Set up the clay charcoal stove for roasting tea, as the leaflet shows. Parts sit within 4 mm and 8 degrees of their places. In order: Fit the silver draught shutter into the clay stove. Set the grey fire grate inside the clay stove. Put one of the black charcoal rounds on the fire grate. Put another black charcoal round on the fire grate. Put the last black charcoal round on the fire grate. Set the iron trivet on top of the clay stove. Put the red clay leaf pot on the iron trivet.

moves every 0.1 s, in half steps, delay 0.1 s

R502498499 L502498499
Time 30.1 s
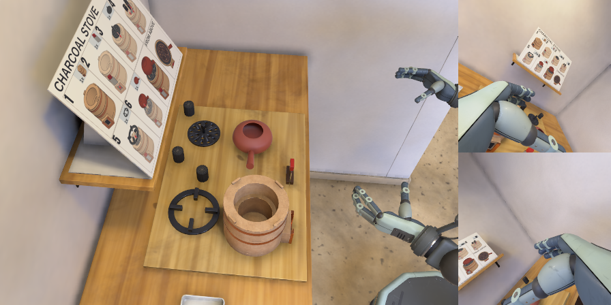C553 R620701457403500475475488596080t513490603i518589604m503590605r489590602e721710483 L579692369490499599599494510081t513510603i518411604m503411605r489410602e622718265

B502498503
B509493512
R503500500 B519486525
B529480538
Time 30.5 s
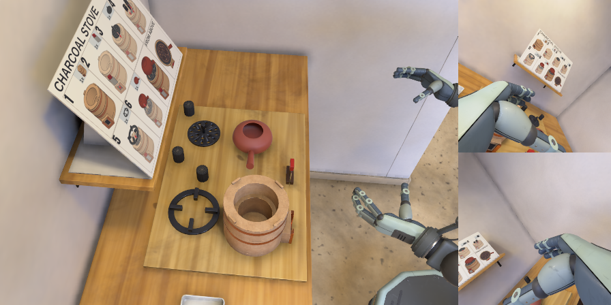C553 R617700457404500473473487596080t513490603i518589604m503590605r489590602e719710485 L579691368488498599599495512081t513510603i518411604m503411605r489410602e622718265

L497502510 B537474549
B544469558
B550465565
B554463571
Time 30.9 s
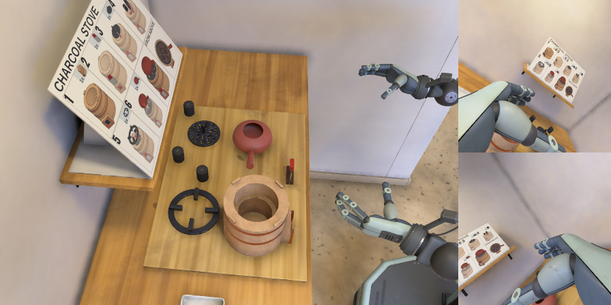C553 R593701461409500459459488591080t513490603i518589604m503590605r489590602e693710501 L568692367473499596596494527081t513510603i518411604m503411605r489410602e627718270

B556462574
B557462575
B556463572
B553465568
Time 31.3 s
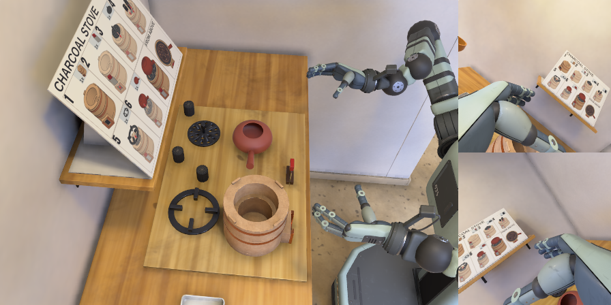C553 R559701459420500441441488580080t513490603i518589604m503590605r489590602e649710519 L555692362453499588588494547081t513510603i518411604m503411605r489410602e633718280

B547468563
B541471555
B533476544
B524482532
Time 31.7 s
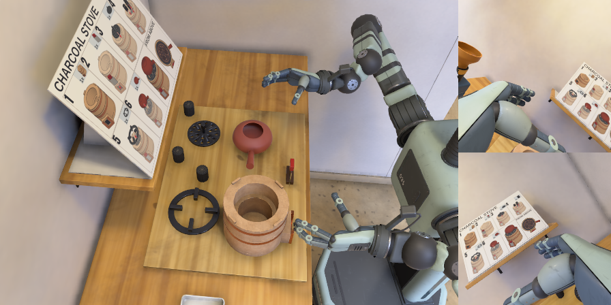C553 R531701452431500427428488568080t513490603i518589604m503590605r489590602e608710527 L544692356438499579579494561081t513510603i518411604m503411605r489410602e636718288

B515489520
B506496509
hold
hold
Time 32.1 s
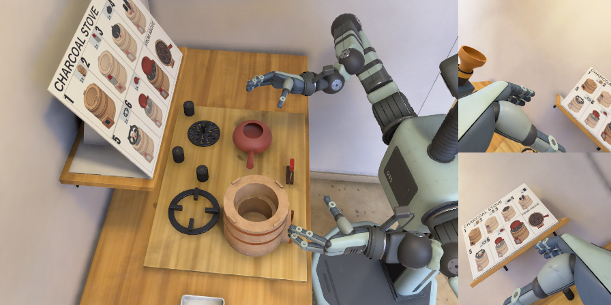C553 R524701449435500424425488565080t513490603i518589604m503590605r489590602e593710528 L542692353434499576575494565081t513510603i518411604m503411605r489410602e637718292

hold
hold
hold
L501500502
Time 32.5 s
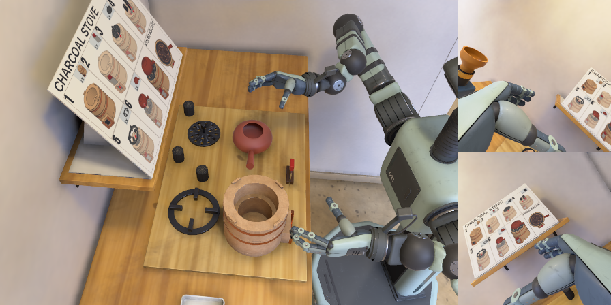C553 R524701448435500424425488565080t513490603i518589604m503590605r489590602e593710527 L542692353434499576575494565081t513510603i518411604m503411605r489410602e637718292

hold
hold
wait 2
Lm500501500
Li498500500m500516499r500509501
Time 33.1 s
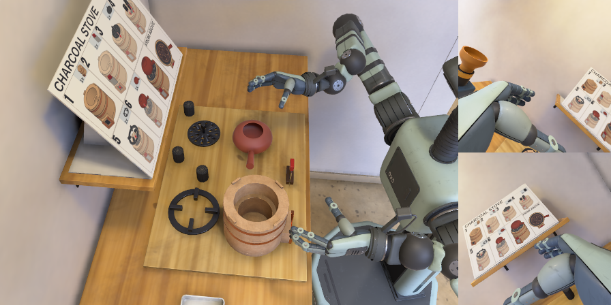C553 R524701448435500424425488565080t513490603i518589604m503590605r489590602e593710527 L542692353434499576575494565081t513510603i518411604m503411605r489410602e637718292

Li496500500m500537488r500536496
Li496500500m501547468r502554473
Li497500500m502537463r502545457
Lm502517472r502522461
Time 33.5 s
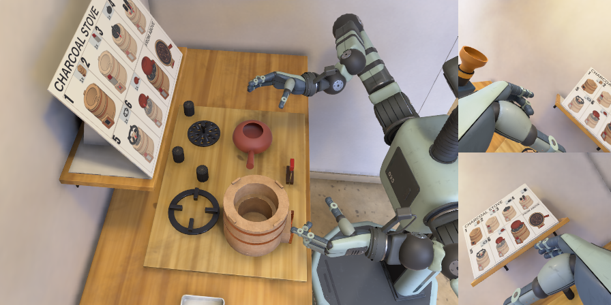C553 R524701448435500424425488565080t513490603i518589604m503590605r489590602e593710527 L542692353434499576575494565065t513510603i514411604m504454585r490456589e637718292

hold
Lm500502494r500501493
Lm500500496r500499496
L504506509493504505500t500497501i500503501r500499497
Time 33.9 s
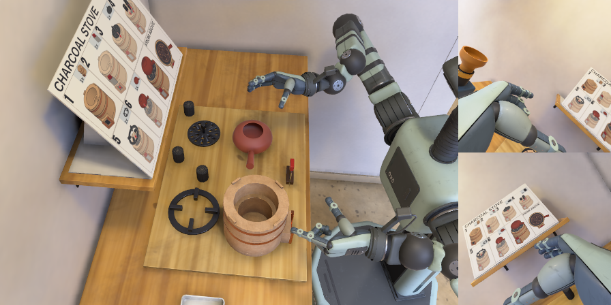C553 R524701448435500424425488565080t513490603i518589604m503590605r489590602e593710527 L542692353434499576575494565060t513511603i513411604m505464565r491467558e637718292

L504516524482510510500t500493501i500507501
L505528538470516516500t500490501i500510501
L506538550459520521500t500489500i500510500
L507544559452524526500t500489500i500510500
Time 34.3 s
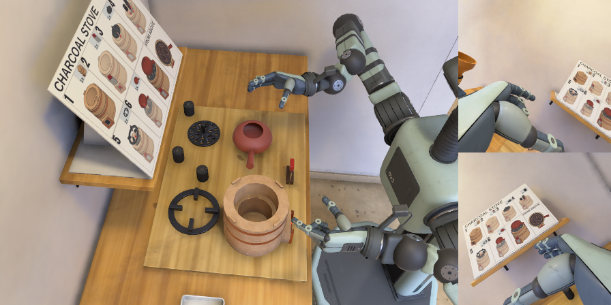C553 R524701448435500424425488565080t513490603i518589604m503590605r489590602e593710527 L543696359441506580580511559048t513502605i513420605m505463563r491466556e637720291

L509546562451526527500t500489500i500506500
L509544562451526527500t500495500i500506500
L509544562451526527500i500502500
L508544563451526527500t500488499i500514499m500500498r500500498
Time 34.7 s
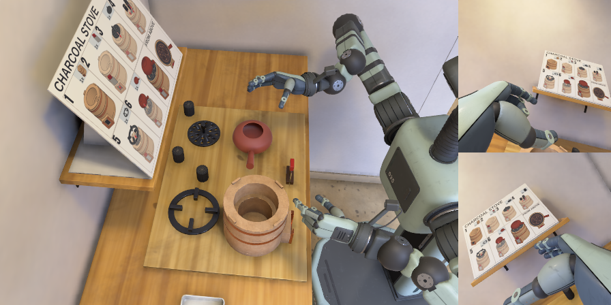C553 R524701448435500424425488565080t513490603i518589604m503590605r489590602e593710527 L544707371453525584584543534033t513492604i513429605m505463563r491466556e635723290

L509546565450526526500t499500500i500502500m500500499r500500499
L509546565451526524500t500496500i500505500
L510544564452526526500t500504500i500495500m500500501r500500501
L510544564451526527500
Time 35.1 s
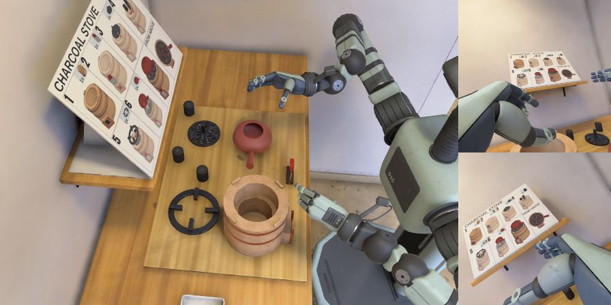C553 R524701448435500424425488565080t513490603i518589604m503590605r489590602e593710527 L546717385462547580577564499027t512488604i513435605m505463562r491466555e628721292

L509544565451524527500t500502500
L509544565451524527500
L510546564451526527500
L511546565451526524500e443468537
